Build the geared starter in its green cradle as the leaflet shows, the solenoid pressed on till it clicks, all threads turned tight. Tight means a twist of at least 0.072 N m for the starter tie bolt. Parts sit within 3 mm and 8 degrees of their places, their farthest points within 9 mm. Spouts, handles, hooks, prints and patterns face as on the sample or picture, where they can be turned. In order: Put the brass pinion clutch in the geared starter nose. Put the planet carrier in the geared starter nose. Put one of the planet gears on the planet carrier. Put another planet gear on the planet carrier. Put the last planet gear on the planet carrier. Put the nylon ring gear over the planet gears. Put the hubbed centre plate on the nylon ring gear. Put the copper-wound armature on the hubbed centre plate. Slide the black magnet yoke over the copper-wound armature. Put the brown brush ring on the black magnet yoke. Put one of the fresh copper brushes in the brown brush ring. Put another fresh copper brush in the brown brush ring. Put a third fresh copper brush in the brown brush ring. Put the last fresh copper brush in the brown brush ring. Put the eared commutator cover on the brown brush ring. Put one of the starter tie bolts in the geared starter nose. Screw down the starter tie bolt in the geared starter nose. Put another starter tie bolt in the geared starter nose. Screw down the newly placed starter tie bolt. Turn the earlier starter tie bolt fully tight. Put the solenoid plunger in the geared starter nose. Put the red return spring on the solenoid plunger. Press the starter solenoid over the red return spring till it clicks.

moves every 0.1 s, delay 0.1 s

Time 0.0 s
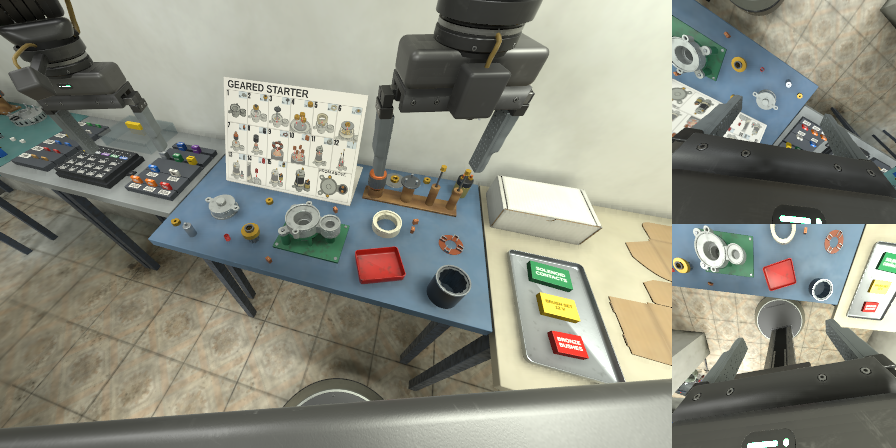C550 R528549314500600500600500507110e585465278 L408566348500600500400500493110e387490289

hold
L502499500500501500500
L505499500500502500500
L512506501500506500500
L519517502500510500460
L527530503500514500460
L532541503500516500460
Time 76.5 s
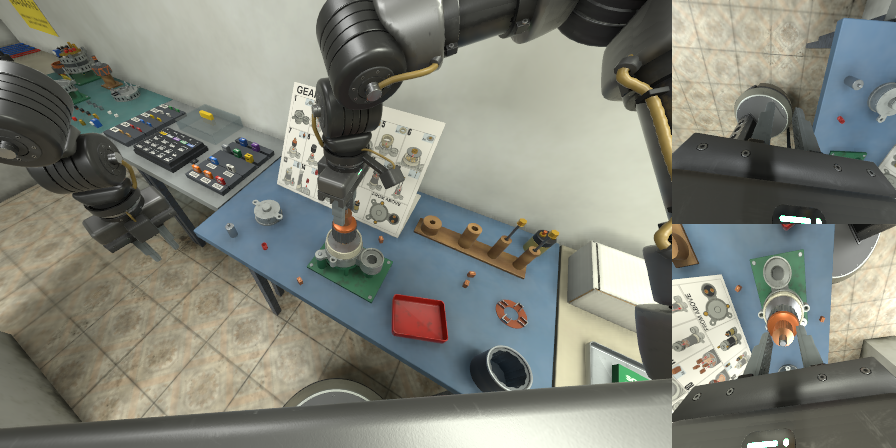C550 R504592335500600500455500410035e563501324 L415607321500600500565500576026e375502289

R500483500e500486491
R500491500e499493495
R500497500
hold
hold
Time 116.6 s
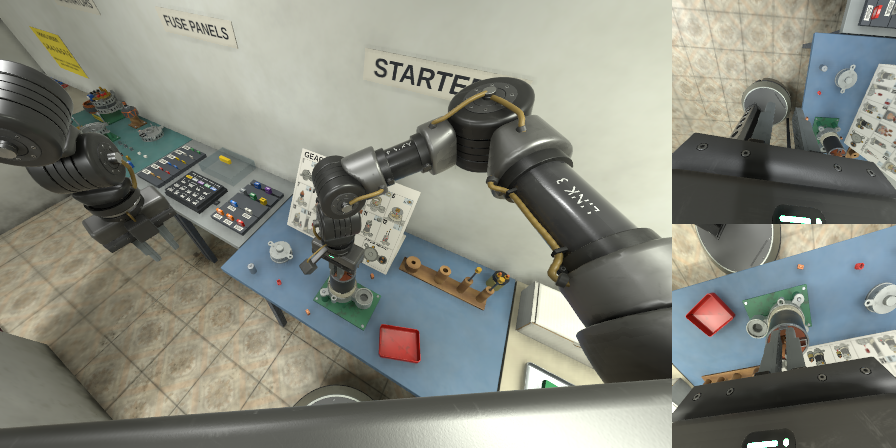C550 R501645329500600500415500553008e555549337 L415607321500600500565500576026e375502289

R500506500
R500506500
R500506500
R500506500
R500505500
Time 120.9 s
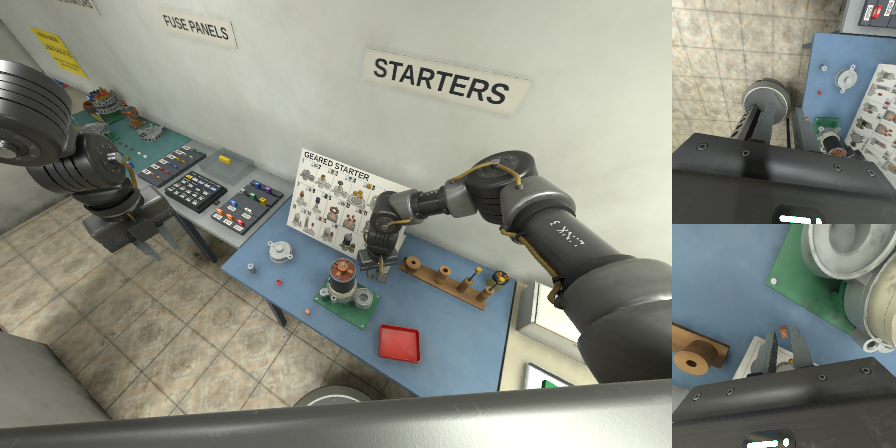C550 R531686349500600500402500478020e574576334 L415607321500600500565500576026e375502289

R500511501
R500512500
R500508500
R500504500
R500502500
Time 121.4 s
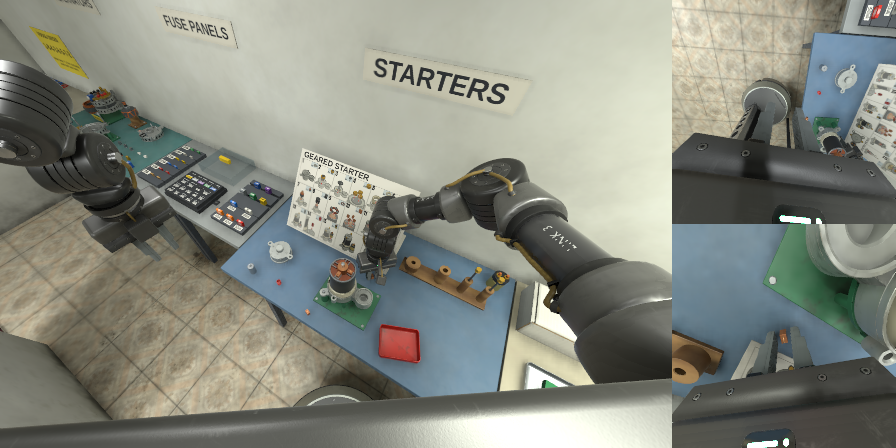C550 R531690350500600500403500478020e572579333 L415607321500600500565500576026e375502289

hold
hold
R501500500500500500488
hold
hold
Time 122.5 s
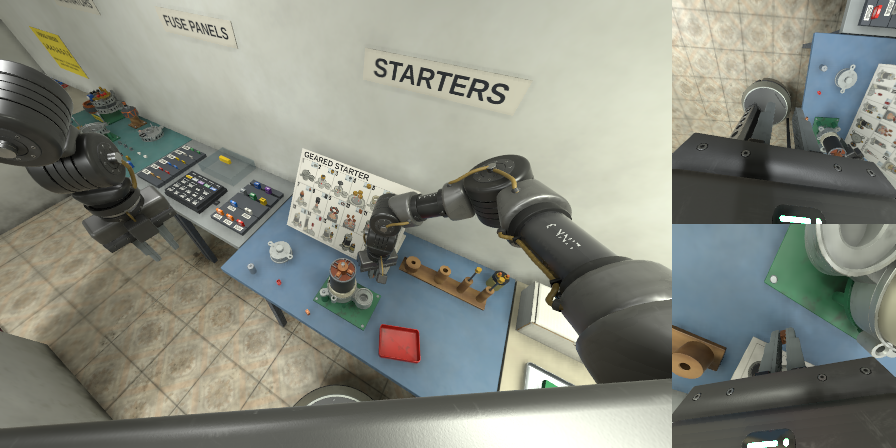C550 R531685350500600500402500478008e574575334 L415607321500600500565500576026e375502289

R496447499500508500500
R495445498500512500500e508461506
R492448497500516499500e504466504
R491456496499519499500e500474503
R491466496499520500500e499482502
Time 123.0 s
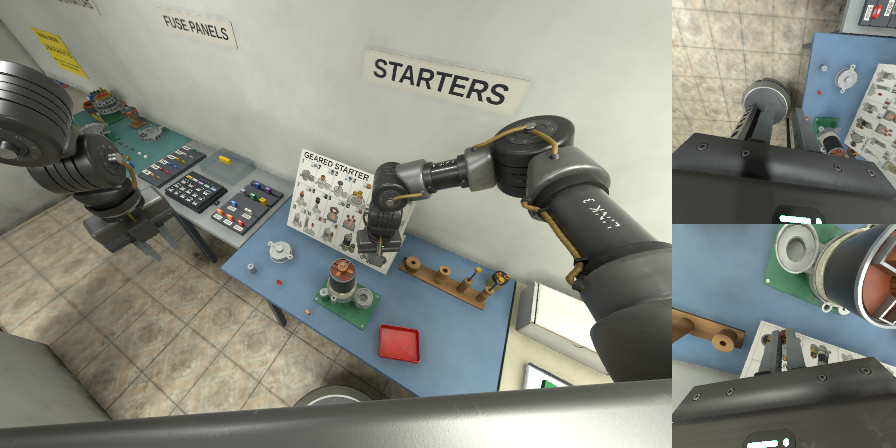C550 R528660349500600500400500500008e578559337 L415608321500600500565500576026e375502289

R491473497500520500500
R491478497500520500500
R490482496499520500500
R490484497499520500500
R491486497500520500500
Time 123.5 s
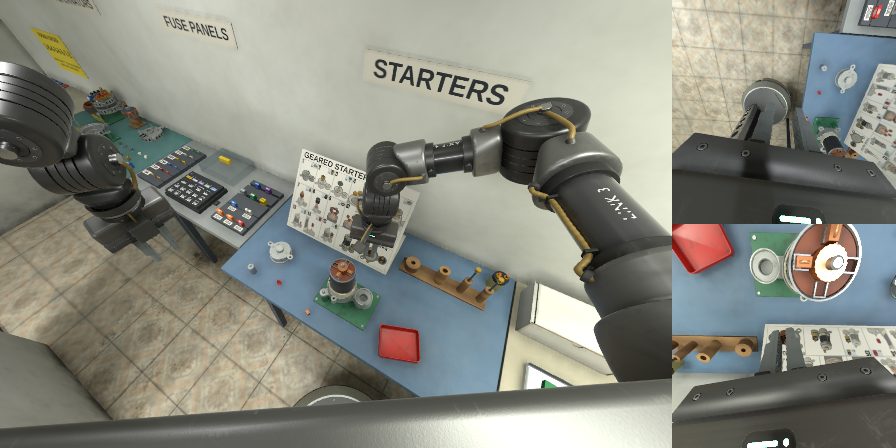C550 R523649347500600500406500535008e577554337 L415608321500600500565500576026e375502289

R491488497500520500500
R491490496500520500500e491491501 Le500500499
R490492496500520500500e488486501 Le500499499
R491493496500520500500
R491494497500520500500
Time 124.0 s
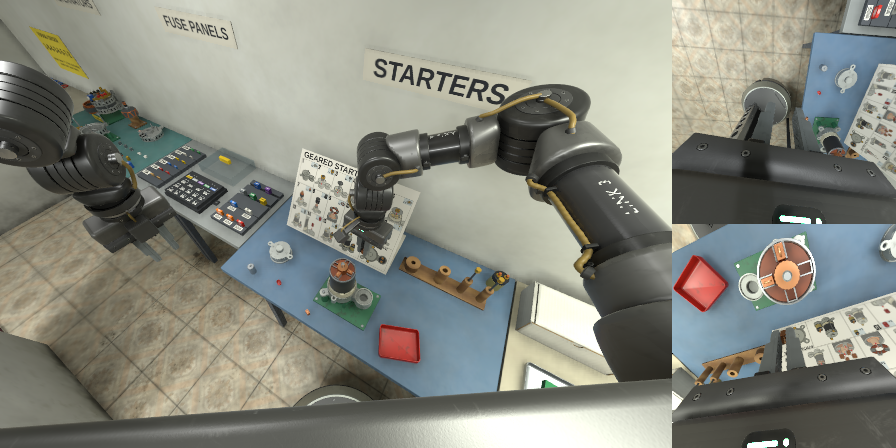C550 R518644345500600500424500565008e573549338 L415607321500600500565500576026e375502289

R491495496500520500500
R490495496500520500500e489491501
R491495497499520500500e488488500 Le499501500
R491494497500520500500
R491495496500520500500
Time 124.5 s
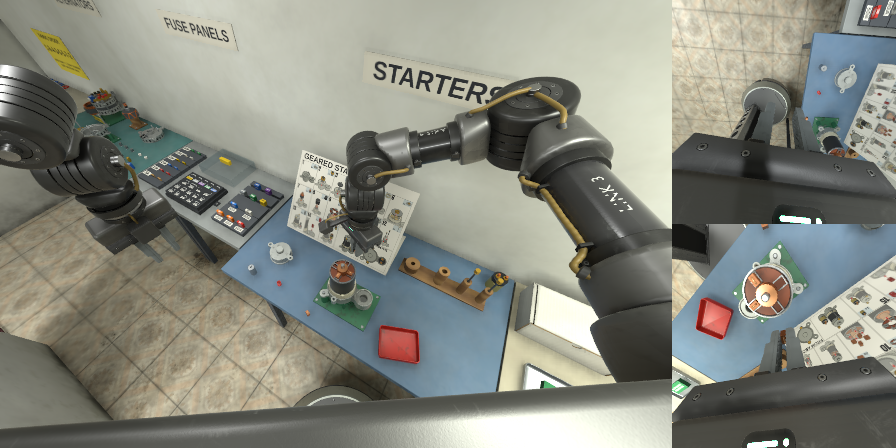C550 R513642344500600500451500587008e568547338 L415608321500600500565500576026e375502289

R490493497500520500500e490490500
R491496496499519500500e489489500
R491496496500519500500
R491496496500520500500
R491496497500520500500
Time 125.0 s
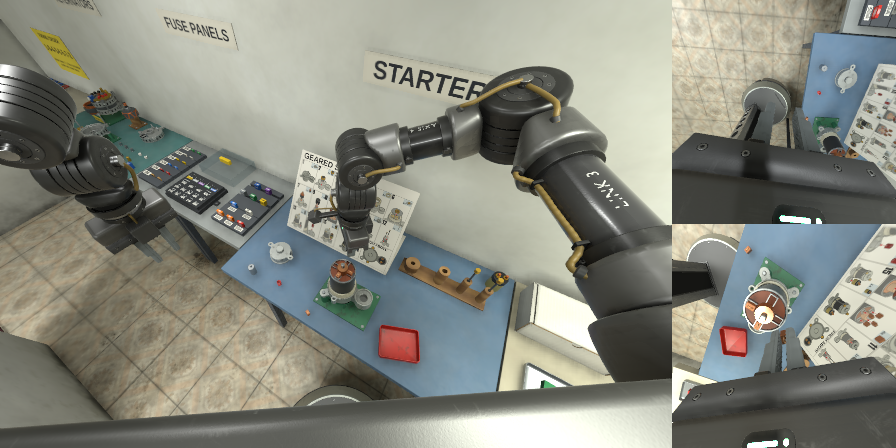C550 R509640342500600500484500599008e564545338 L415608321500600500565500576026e375503290

R491496497500520500500e490495499
R491497497500520500500e489490499
R491497497500520500500e490493499
R490497496500520500500
R491499496500520500500
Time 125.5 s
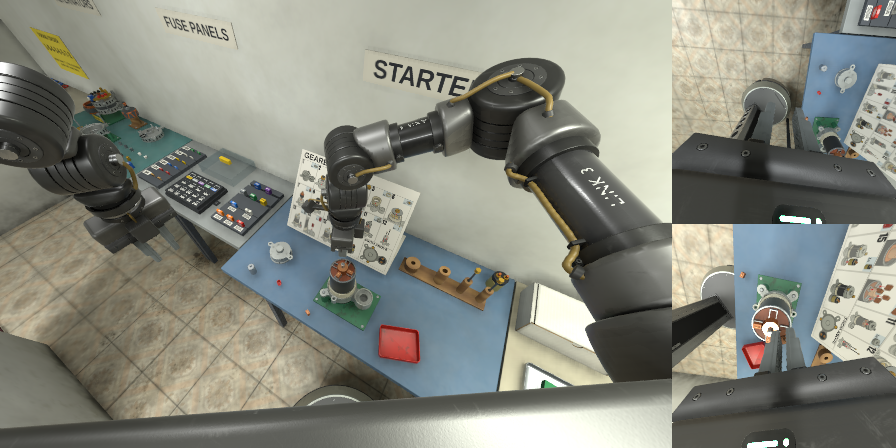C550 R504638340500600500519500598008e559543337 L415608321500600500565500576026e375502289

R491501497500520500500
R491504497500520500500
R491509496500519500500
R492514497500516500500
R495517498500510500500
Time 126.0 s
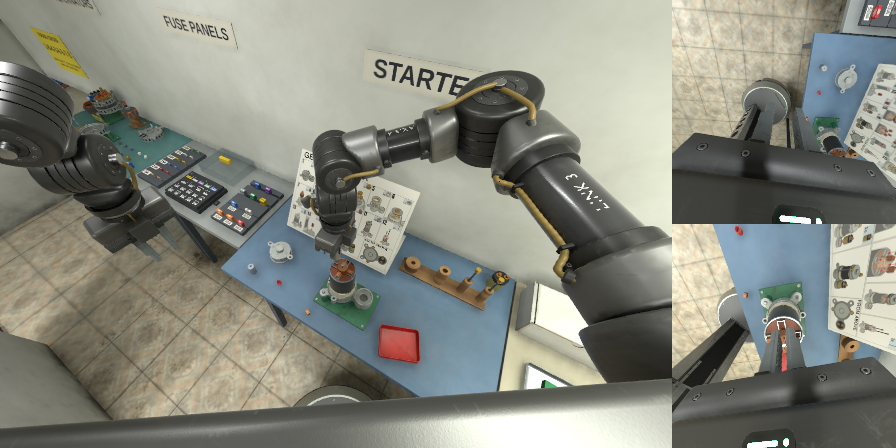C550 R499641339500600500550500586008e555548337 L415608321500600500565500576026e375502289

R498516499
R500510500
R501504500
hold
hold
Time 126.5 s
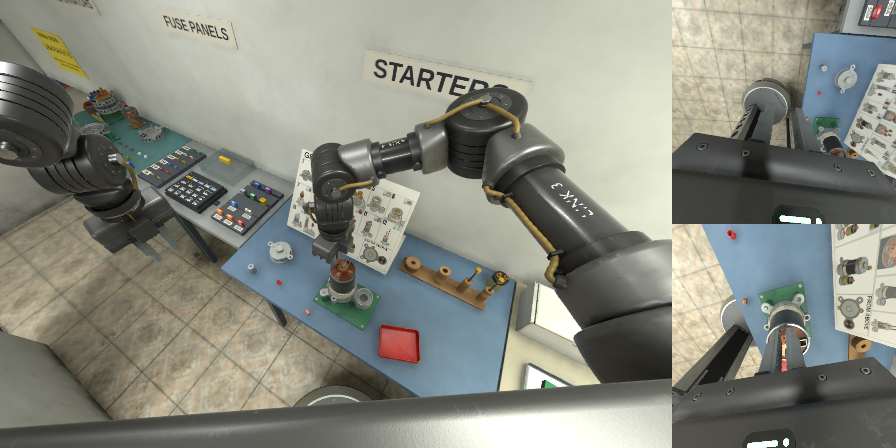C550 R499645338500600500553500585008e554551337 L415608321500600500565500576026e375502289

hold
R501501499
R502502498
R502504498
R501505499499501500500
R501506500
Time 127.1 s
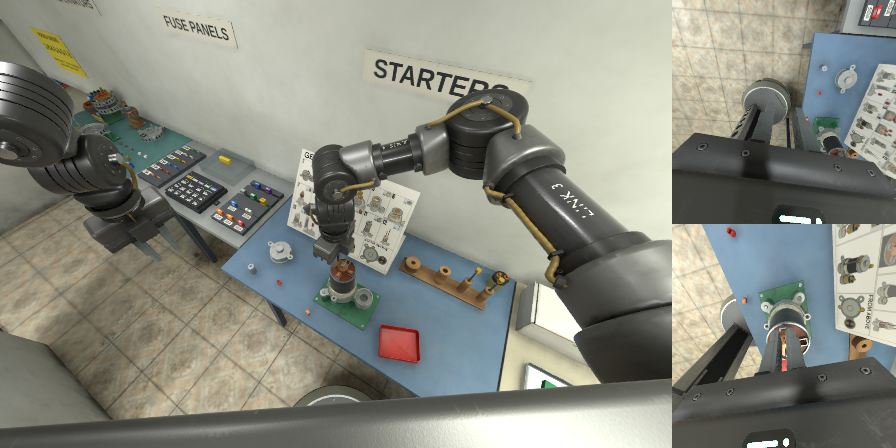C550 R500646338500600500553500585008e555553337 L415608321500600500565500576026e375502289

R500506500500500500500
R500506499
R500506499
hold
R500504499
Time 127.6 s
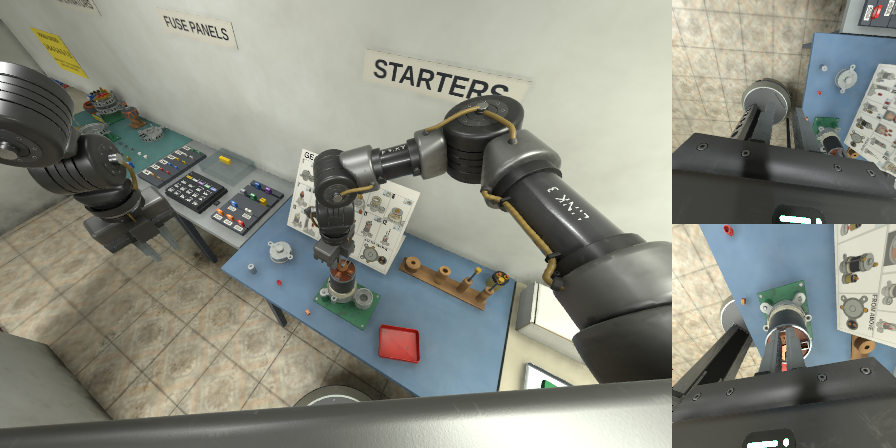C550 R500649338500600500554500584008e555554337 L415608321500600500565500576026e375502289

hold
hold
R500502500
R500501500499500500506
hold
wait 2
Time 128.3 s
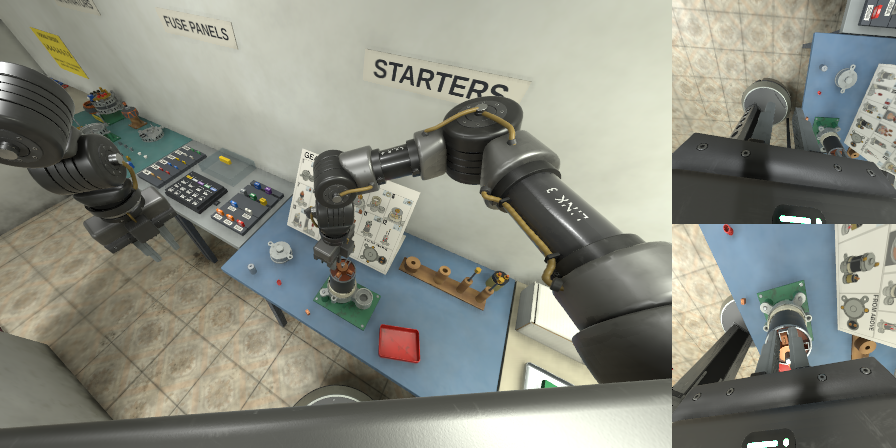C550 R500649338500600499554501584014e555554337 L415608321500600500565500576026e375502289

R500499499
R500494499
R501488500e502488500
R500481500e501483500
R499477498500501500500e498476499
R493483493500504500500e491479498
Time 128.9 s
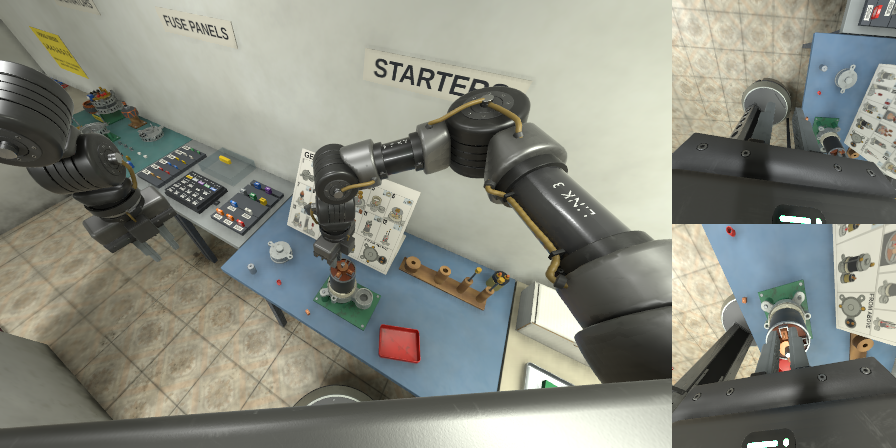C550 R500643338500600499554501584014e555548337 L415607321500600500565500576026e375502289

R487495487500507500506e484491497
R478509480500511500500e477507497
R472521475500514500500
R470530474500515500500
R472537474500515500500
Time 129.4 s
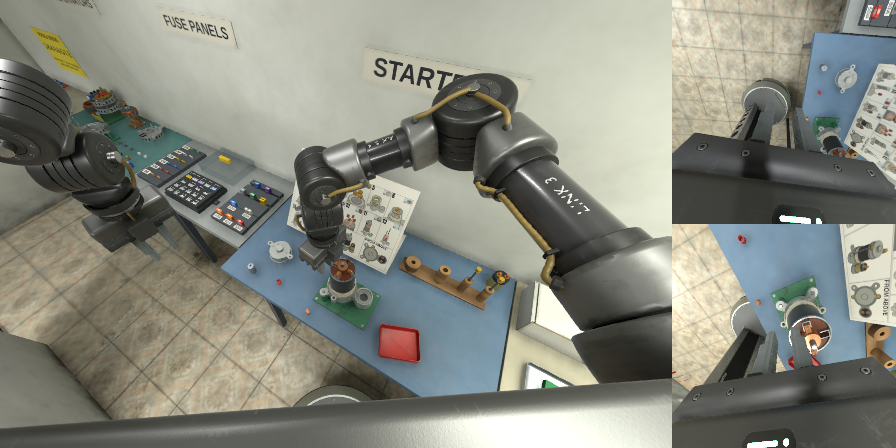C550 R490645329500600500567500574020e543552335 L415607321500600500565500576026e375502289

R477542478500513500500
R483547483500510500500
R488551488500507500500
R492552492501504500500e491546486
R495549495501502501500e496545486
